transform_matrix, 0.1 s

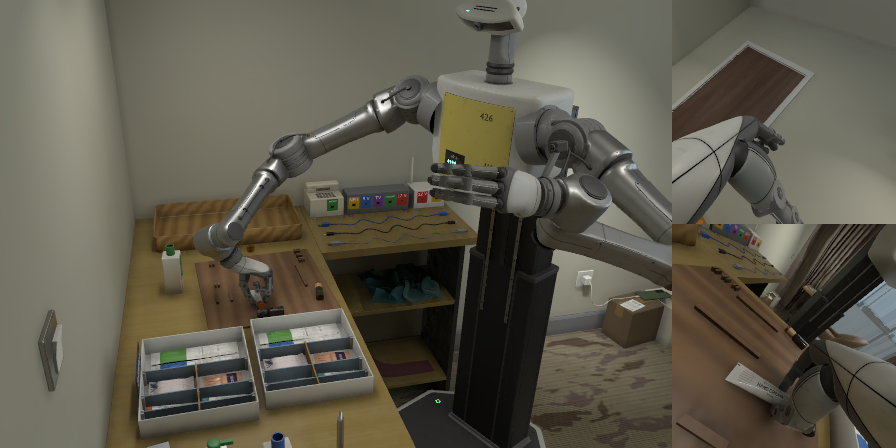R 533 -363 27, -1 9 -100, -94 35 4, 8, tips 16 33 134, 17 67 135, 7 47 75, -11 44 67. L 592 326 610, 54 -84 -2, -79 -50 -35, 104, tips 9 10 133, 25 -112 135, 7 -113 135, -11 -113 131. Base. Camera 1276 918 930, -56 -71 -41, -79 62 1
right matrix: -0.353 -0.936 -0.007 0.533 -0.932 0.351 0.090 -0.363 -0.082 0.038 -0.996 0.027; gripper: 0.008; thumb: 0.016 0.033 0.134; index: 0.017 0.067 0.135; middle: 0.007 0.047 0.075; ring: -0.011 0.044 0.067
left matrix: -0.289 -0.792 0.537 0.592 -0.202 -0.498 -0.843 0.326 0.936 -0.352 -0.016 0.610; gripper: 0.104; thumb: 0.009 0.010 0.133; index: 0.025 -0.112 0.135; middle: 0.007 -0.113 0.135; ring: -0.011 -0.113 0.131
base: 0.000 0.000 0.000

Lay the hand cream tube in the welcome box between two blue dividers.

right matrix: -0.353 -0.936 -0.007 0.533 -0.932 0.351 0.090 -0.363 -0.082 0.039 -0.996 0.028; gripper: 0.000; thumb: 0.016 0.039 0.132; index: 0.017 0.061 0.133; middle: 0.007 0.047 0.072; ring: -0.011 0.044 0.064
